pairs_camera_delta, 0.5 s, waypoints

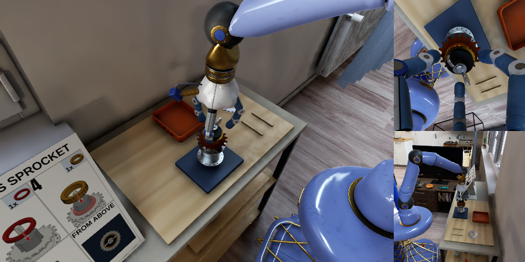R 41 -12 632, -3 67 75, 29 -71 64, 61, tips 0 -39 147, 33 19 147, -33 20 147. Camera 635, 2 -66 -75

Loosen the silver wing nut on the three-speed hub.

position x=+0 y=+0 z=+0 rotation rx=-1.9 ry=+33.5 rz=+37.7 grip=+1 index index_x=+0 index_y=+0 index_z=+0 middle middle_x=+0 middle_y=+0 middle_z=+0
